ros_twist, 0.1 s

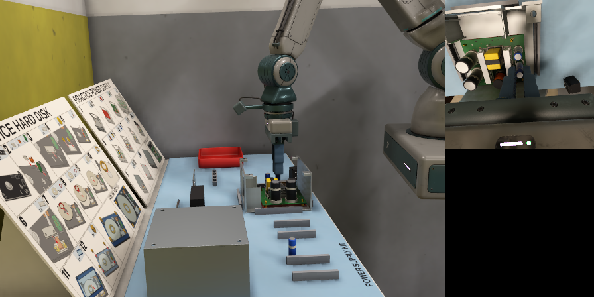R 447 94 74, 0 0 -100, 17 -99 0, 10. Base. Camera 422 1097 369, 15 -96 -24, -99 -14 -3

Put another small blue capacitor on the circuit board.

twist: {linear: {x: 0.000, y: 0.000, z: -0.022}, angular: {x: 0.00, y: 0.00, z: 0.00}}
gripper: {position: 0.000}
cmd_vel: {linear: {x: 0.000, y: 0.000}, angular: {z: 0.00}}
